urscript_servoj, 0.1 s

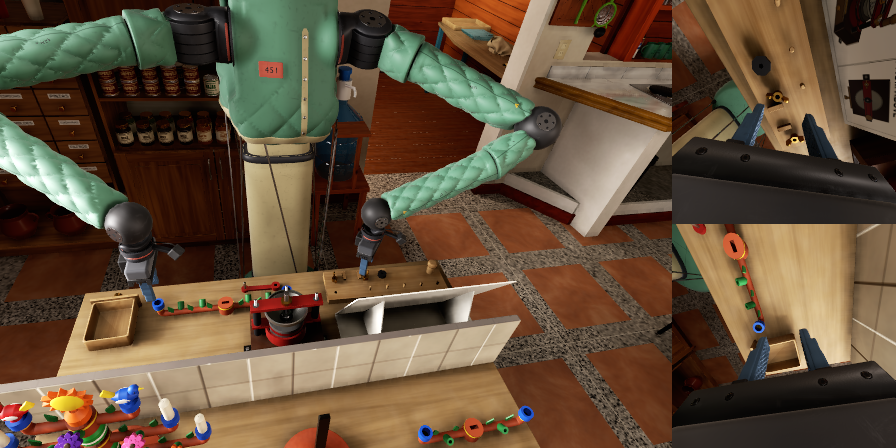R joints 85 71 -114 124 -109 67 -32, 560 -373 212, 0 0 -100, 100 0 0, 43. L joints 71 54 -118 130 51 -66 -39, 451 216 99, 0 0 -100, 81 -58 0, 54. Torso joints 888. Base. Camera 1236 -126 975, -73 21 -65, 21 97 9
servoj([1.4853, 1.2335, -1.9908, 2.1726, -1.8998, 1.1773, -0.5544]) # right
rq_move(156) # right
servoj([1.2461, 0.9465, -2.0616, 2.2627, 0.8896, -1.1571, -0.6776]) # left
rq_move(129) # left
set_torso([0.888])
set_base([0.000, 0.000, 0.0000])

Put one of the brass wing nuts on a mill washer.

servoj([1.2260, 0.9592, -2.0783, 2.2483, 0.8595, -1.1333, -0.7090]) # left
set_base([0.000, 0.000, 0.0003])
